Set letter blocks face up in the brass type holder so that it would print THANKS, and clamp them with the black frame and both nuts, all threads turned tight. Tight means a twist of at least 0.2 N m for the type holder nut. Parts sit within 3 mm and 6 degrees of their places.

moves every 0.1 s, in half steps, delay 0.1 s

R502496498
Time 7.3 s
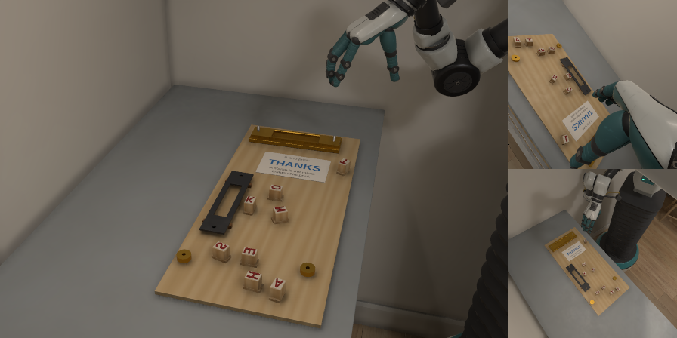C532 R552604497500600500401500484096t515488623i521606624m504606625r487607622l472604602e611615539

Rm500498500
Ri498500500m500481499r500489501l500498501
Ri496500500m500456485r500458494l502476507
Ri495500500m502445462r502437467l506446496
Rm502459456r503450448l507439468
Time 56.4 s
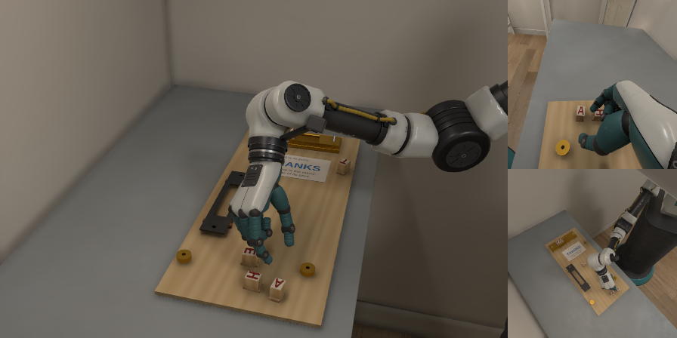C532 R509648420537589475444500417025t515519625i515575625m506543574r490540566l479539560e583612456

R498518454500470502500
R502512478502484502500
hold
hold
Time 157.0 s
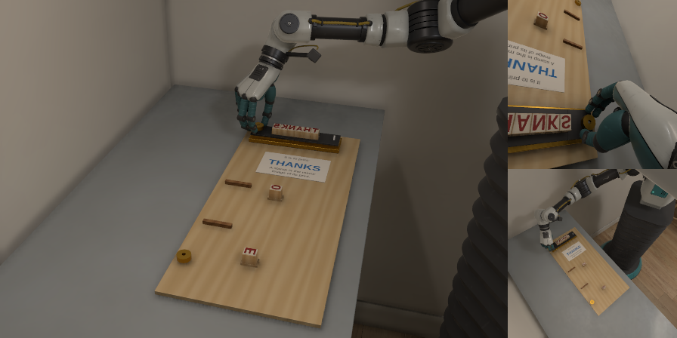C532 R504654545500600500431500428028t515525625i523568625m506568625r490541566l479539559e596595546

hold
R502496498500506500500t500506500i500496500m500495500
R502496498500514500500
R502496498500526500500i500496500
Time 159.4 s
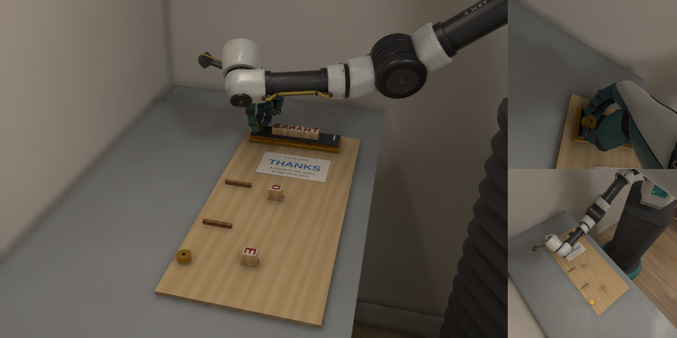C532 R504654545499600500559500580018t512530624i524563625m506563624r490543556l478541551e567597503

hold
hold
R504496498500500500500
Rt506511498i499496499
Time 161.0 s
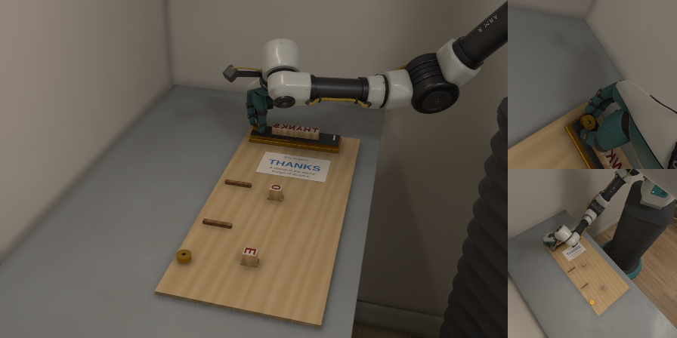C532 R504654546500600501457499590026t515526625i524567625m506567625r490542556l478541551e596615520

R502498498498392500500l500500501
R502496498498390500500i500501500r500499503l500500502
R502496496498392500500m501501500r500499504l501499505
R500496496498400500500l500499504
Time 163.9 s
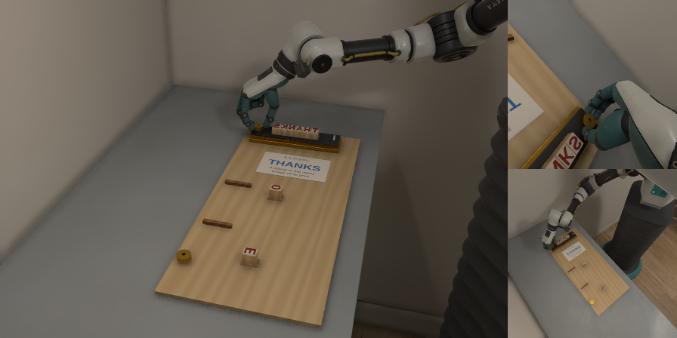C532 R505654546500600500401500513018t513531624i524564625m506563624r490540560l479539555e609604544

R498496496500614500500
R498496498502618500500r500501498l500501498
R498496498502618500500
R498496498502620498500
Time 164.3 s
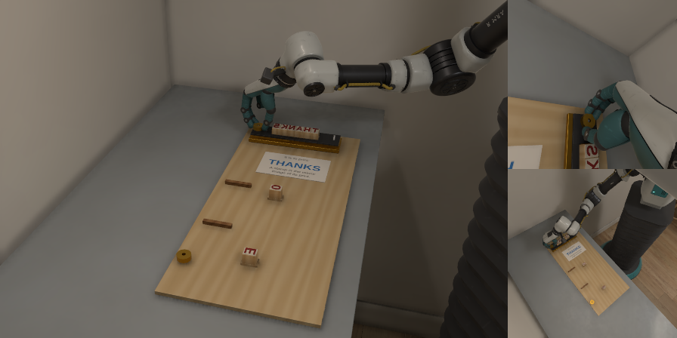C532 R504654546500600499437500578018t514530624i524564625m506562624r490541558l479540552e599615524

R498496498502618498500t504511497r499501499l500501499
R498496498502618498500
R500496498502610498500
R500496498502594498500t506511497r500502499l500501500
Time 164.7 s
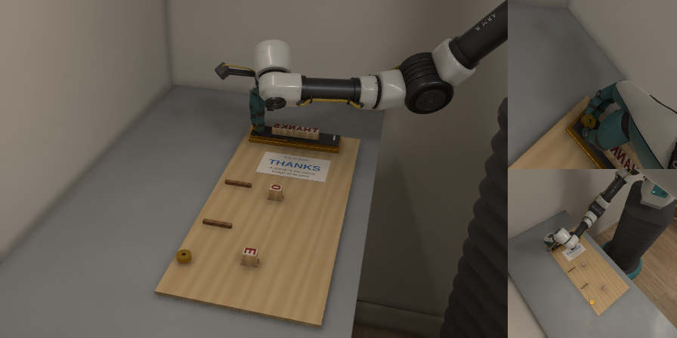C532 R504654545499600499503501600018t512530624i524563625m506562624r490542557l478541551e584612511

R500496500500578498500
R502494500500566498500
R504494500500540500500t510511497i499497499m499495498
R504494498500516500500
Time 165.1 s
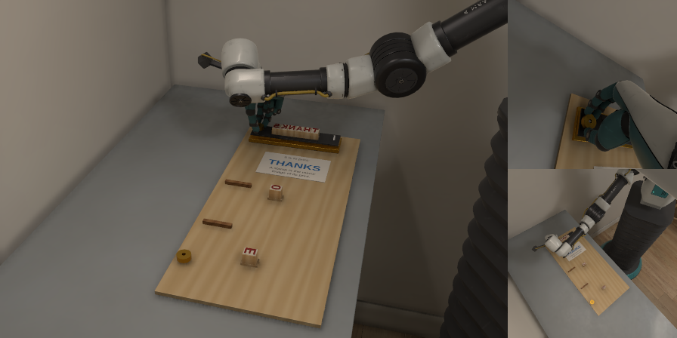C532 R504654545500600500559500580018t510531624i524563625m507564624r490543556l478542551e566596503

R504494500500504500500
Rt511511497
Rt510510498
R502494500500496500500t505505499i500499500m500498499
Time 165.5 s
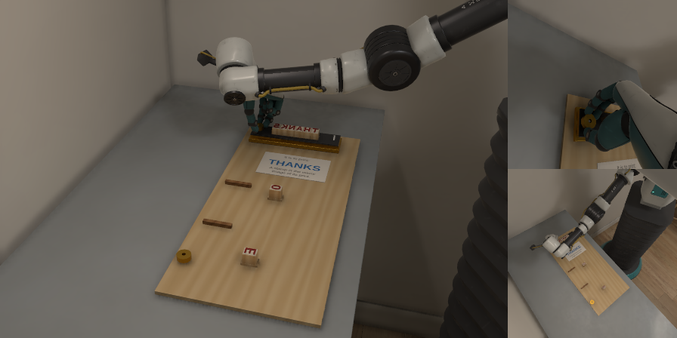C532 R504654545500600500562500579018t511531624i523563625m506564624r490543556l478542551e566596503

R502496500500488500500t499500500i500501500m500501500
R502496500500468500500t500498500i500502500m500503500
R502494500500444498500t500497500i500503500m500503500
R504496498500426498500t501498500
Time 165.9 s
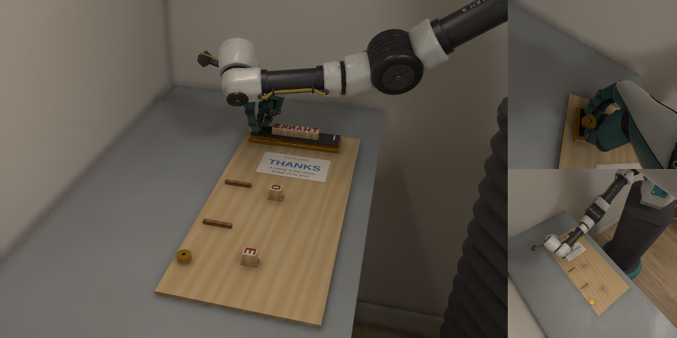C532 R504654545500600500550500587021t509529624i524565625m506566624r490543556l478542551e572603505

R504496498500410500500i500501500m500501500
R504496498500396502500t502498500r500498502l500499502
R504496498500386500500t503498500i500501500r500499504l501498503
R504496500500382500500
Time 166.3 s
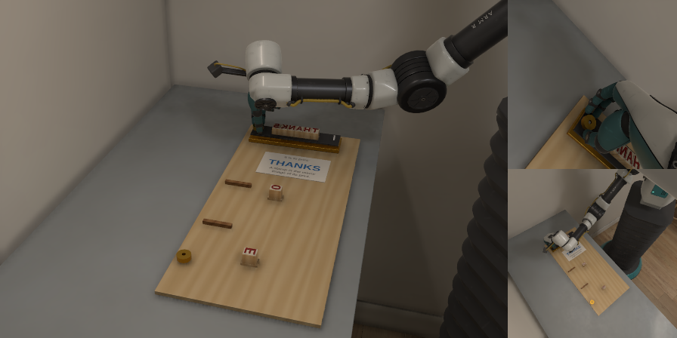C532 R504654545500600500487500599025t511526624i524566625m506567624r490542557l478541552e591614515

R502496498500380500500m500501501r500500503l501498503
R502496498498380502500t502500501r500500503l501498503
R502498496498408502500i500501501
R502500498498454502500r500500502l500500502
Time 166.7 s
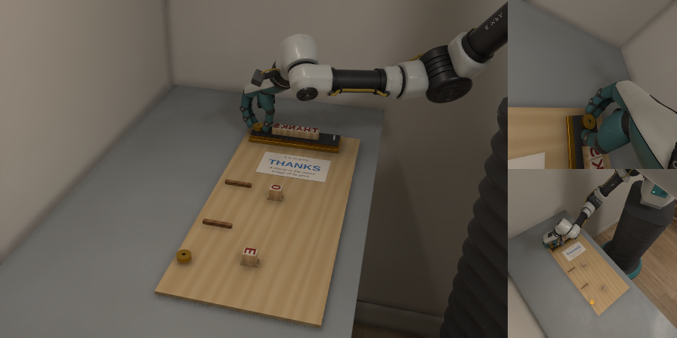C532 R504654546500600501419500558027t514525624i524567625m506568625r490542561l479538556e606611535

R500502496t501500500r500500502
Rr500500502l500500502
hold
Rr500499501l500500501
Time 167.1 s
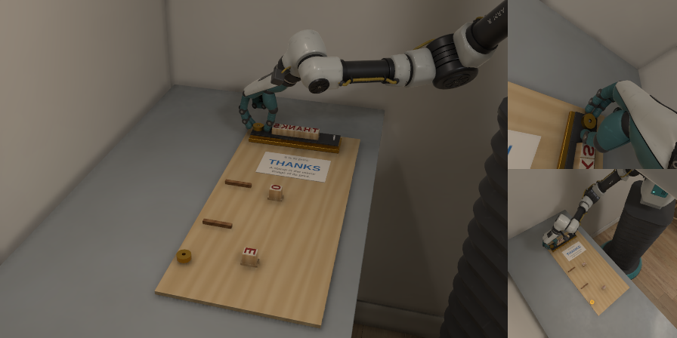C532 R504654545500600500413500549028t514526624i524568626m506568625r490542564l479538558e607610536

Rr500499501l500501501
R500500500t501505500i500494500m500495500r500499502
R500498500
R500494500i500493500m500495500
Rt501500500i500497500m500495500
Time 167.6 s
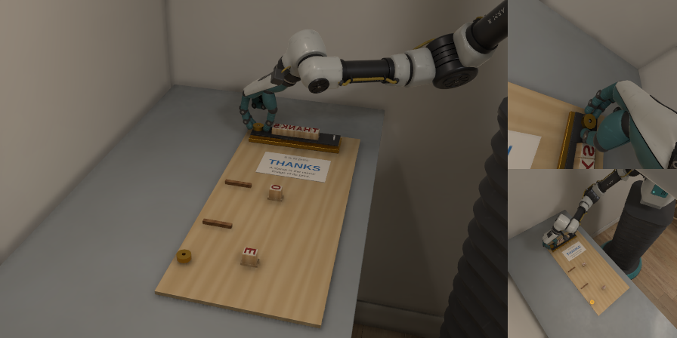C532 R504654545500600500413500549021t515528625i524564626m506564625r490541566l478539559e607610536

Rt501505499i499496499m500498499
Rt501516495i499492497m500494497r500500498l501500498
R502496498500502500500t502525491i498488495m500491495r500500497
R502494498500508500500t503527490i498487495m500489495l501500497
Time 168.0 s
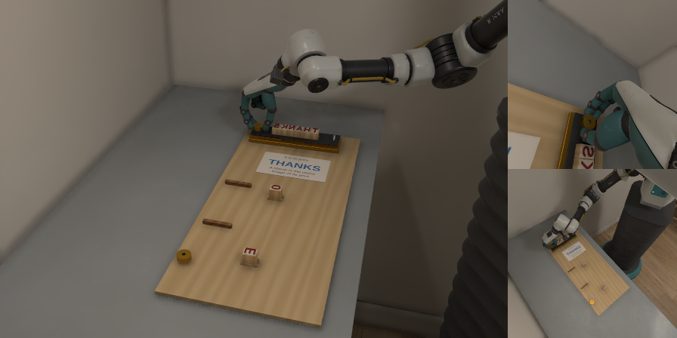C532 R504654545500600500413500549018t515529624i524562626m506562625r490541565l479539558e607610536

R500494500500518500500r500500497
R500494500500528500500i498486495r500500497l501500497
R500494500502538500500r500500497
R502494500502542500500i497488496r500500497l500500498
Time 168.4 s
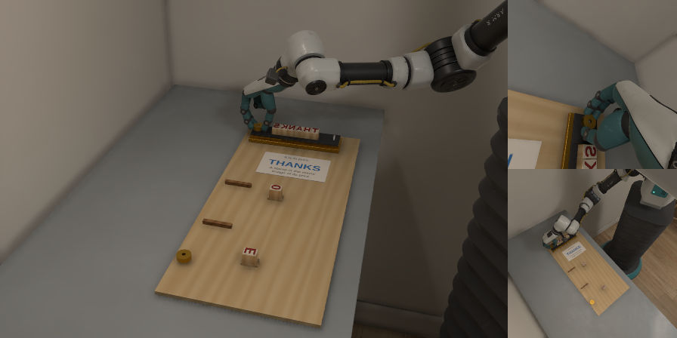C532 R504654545500600500421500561017t515530624i525561625m507563625r490540561l479539555e604613531

R502494500500542500500t504523492i497490497r500500497l500500498
R502494500500542500500t506525491i497489496m498487495l500501498
R502494500500542500500m498486494r500501498l500501498
R504494498502542500500t509525491
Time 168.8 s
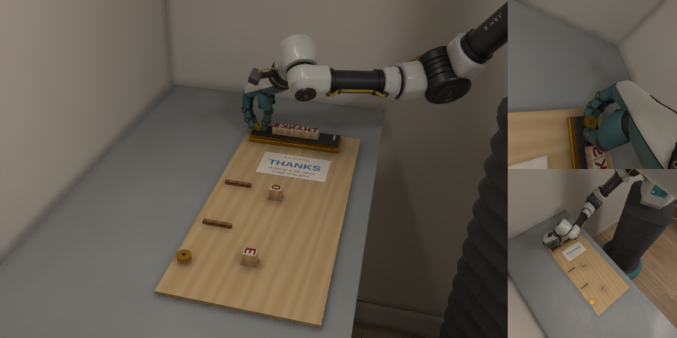C532 R504654545500600500441500581016t511531624i524559625m506564625r490540558l479540553e599615524

R504494498502542500500r499501498l500501499
R504494498500542498500
R504494500500542498500
R504494500500544500500t511524491r500502499l500501499
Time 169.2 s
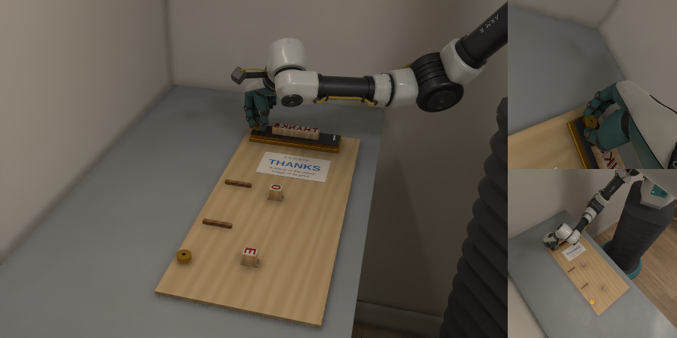C532 R504654545500600500463500593015t510532623i524559625m505564625r490541557l479541551e594615518

R504494498500540500500
R504494498500526500500t513524491
hold
hold
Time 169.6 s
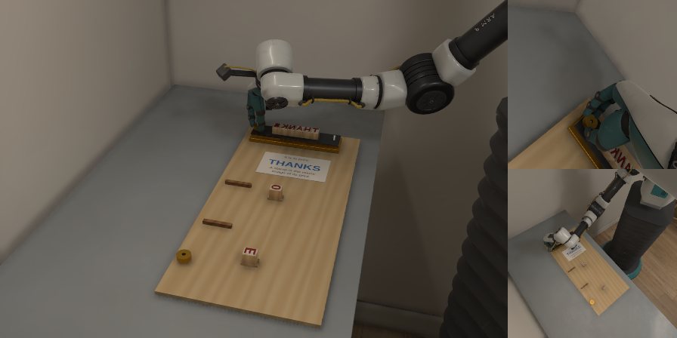C532 R504654546500600500488500599015t510532623i524559625m505564625r490543556l478542550e588613513

Rt513522492
Rt506511497i499495498m500493497
Rt499500500i500501500m500501500
Rt500498500i500503500m500502500
Rt500496500i500504500m500504500
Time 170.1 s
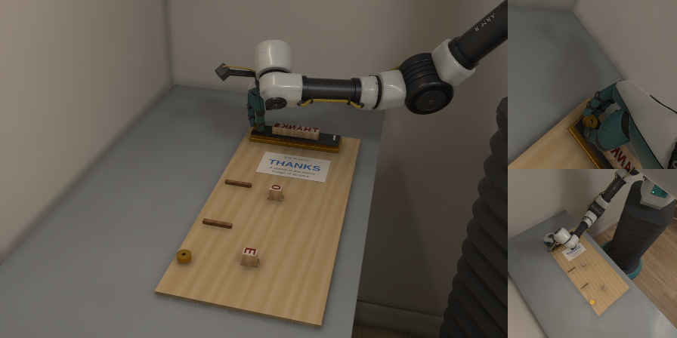C532 R504654545500600500488500599017t509531623i525560625m505566626r490543556l478542550e588613513

Rt503494500i500507500m500505499r500498502l500499502
Rt504495501i499508500m500503500r500499504l500499503
Rt504497501i498506500m501500500r500497504l501498506
Ri499502500r500499506l501499503
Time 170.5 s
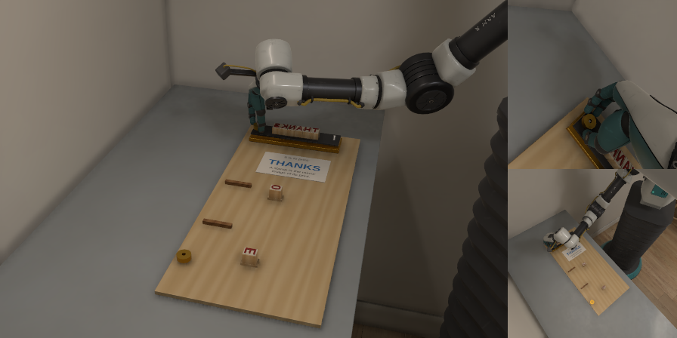C532 R504653546500600500489500599030t512525624i525569625m505571625r490542558l478541553e588613513

Rt502500500i500499500r500499503l500500502
Rr500500502l500500502
Ri500499500r500500502
hold
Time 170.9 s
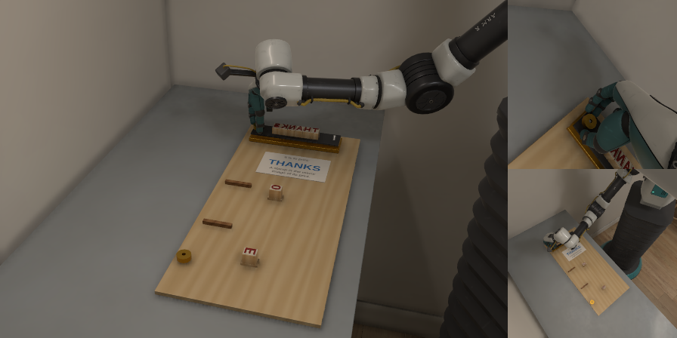C532 R504653546500600500489500599029t515525624i524569625m506569625r490540564l478540557e588613513

Rr500500502l500500502
Rr500500502
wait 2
R502486498t500496500i500504500m500503500l501499501
R502478496500498500500
R496468478500492500500t500497500
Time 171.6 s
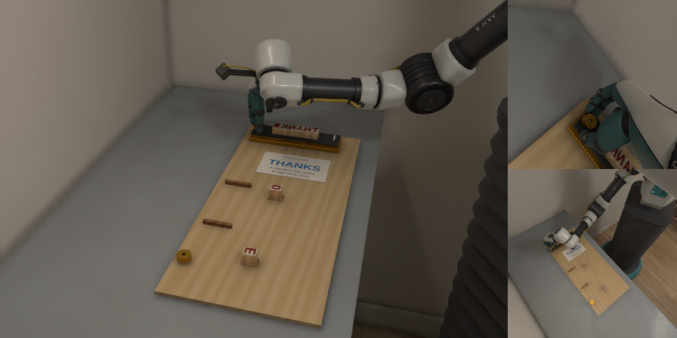C532 R504653545500600500489500599030t515524624i524569625m506570625r490540566l478540559e588613513

R488466454500482500500
R478468422500470500500
R473476398500460500500
R469482384500454500500
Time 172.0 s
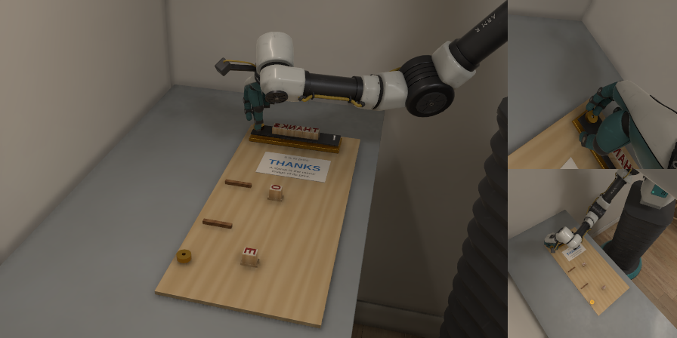C532 R501647535500600500474500597036t515521624i524573625m506572625r490540566l479539560e587615506

R467488384500454500500
R467492386500454500500
R467494384500454502500
R467496384500454502500
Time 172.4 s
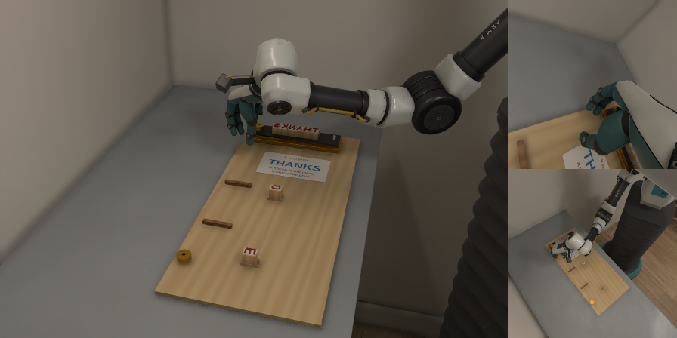C532 R494645515501600500448500586036t515521624i524573625m506572625r490540566l479539560e586616495

R469498384500454502500
R469498384500452500500
R469500386500454500500
R467502384498454500500
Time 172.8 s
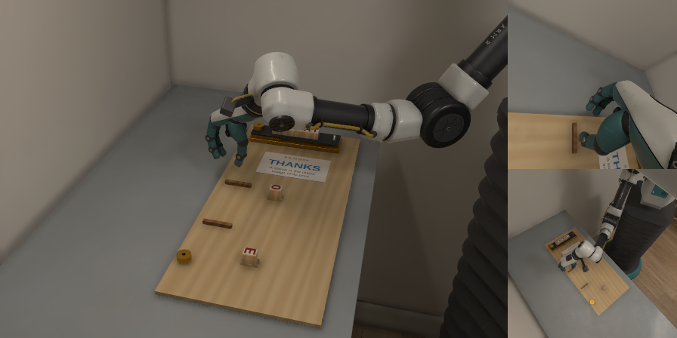C532 R487645489501600501421500561036t515521624i524573625m506572625r490540566l479539560e584614478

R469504386498454502500
R469504386498454502500
R469506386498454502500
R469508386500454500500
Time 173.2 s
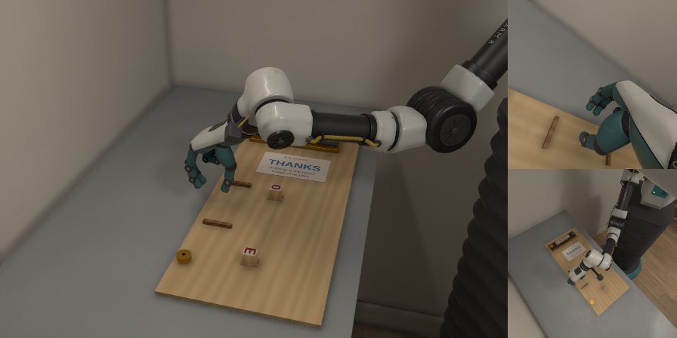C532 R479647466500600500406500533036t515521624i524573625m506572625r490540566l479539560e581609467

R469510388500456500500
R471512394498458502500
R473516404498462502500
R480518430498472502500
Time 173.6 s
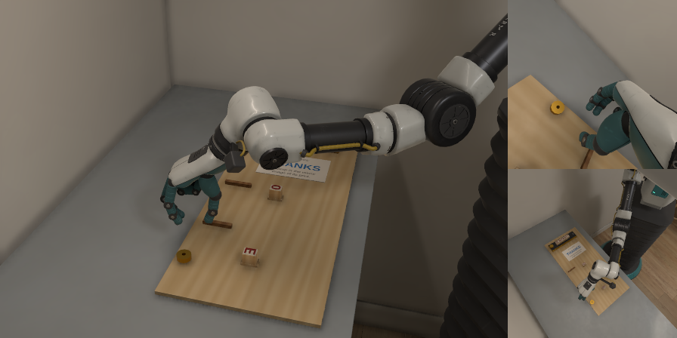C532 R473650444500600500400500503036t515521624i524573625m506572625r490540566l479539560e574600459

R490516456498482500500
R498512480500492500500
hold
hold
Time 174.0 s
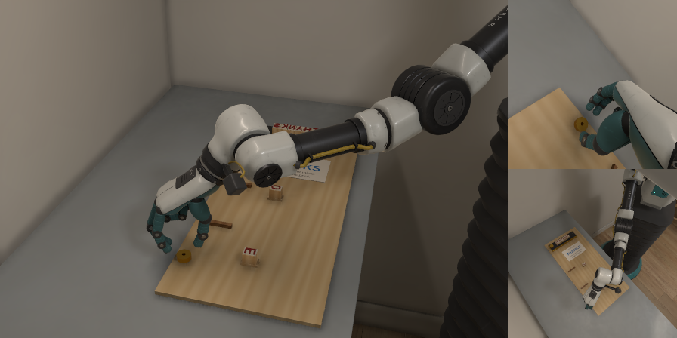C532 R470653436500600501400501491036t515521624i524573625m506572625r490540566l479539560e571595457

hold
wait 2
R502496502
hold
hold
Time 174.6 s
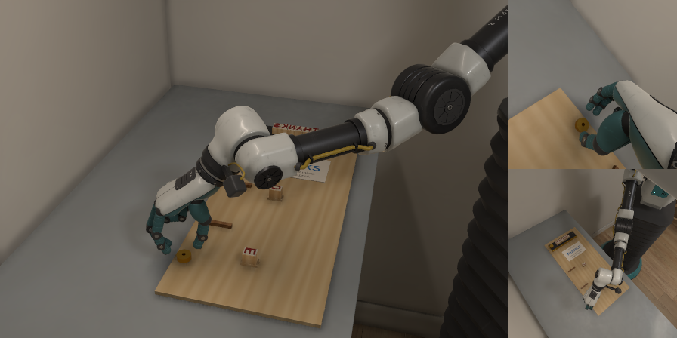C532 R470653436500600500400500492036t515521624i524573625m506572625r490540566l479539560e571596458

hold
R502512498
R502524498
R504526500
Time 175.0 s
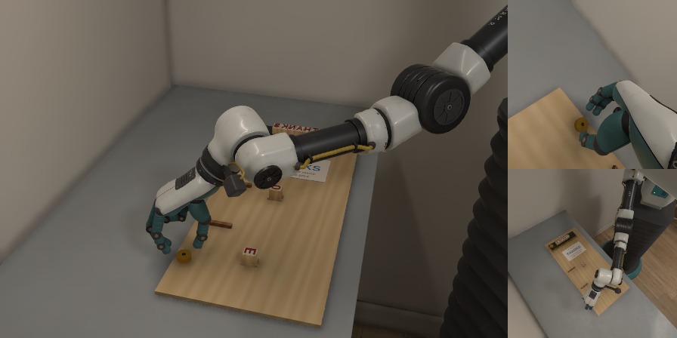C532 R470655436501600500400501492036t515521624i524573625m506572625r490540566l479539560e571595458

R502514500
R504506500
R502500498
hold
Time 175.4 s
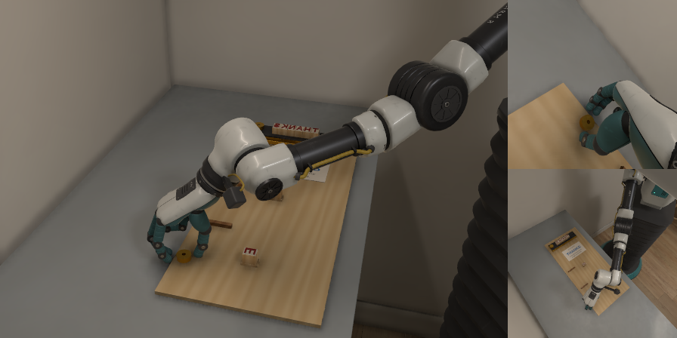C532 R470659436500600500400500492036t515521624i524573625m506572625r490540566l479539560e570594458

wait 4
R504496498
hold
hold
hold
Rt500505500i500490500m500495500
hold
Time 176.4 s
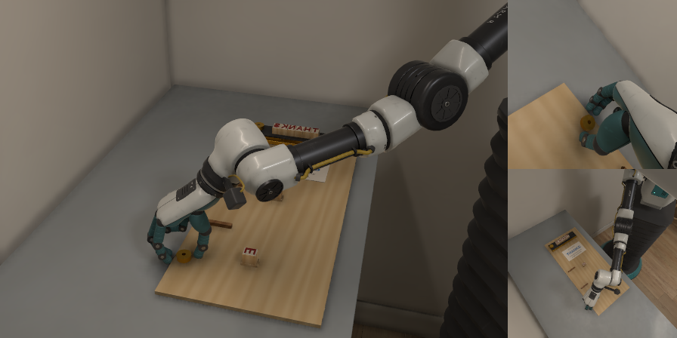C532 R470659436500600500400500492036t515521624i524572625m506572625r490540566l479539560e570594458

Rt500505500i500495500m500495500
Rt500504500i500497500m500494500
Rt500504500
R504494500t500504500
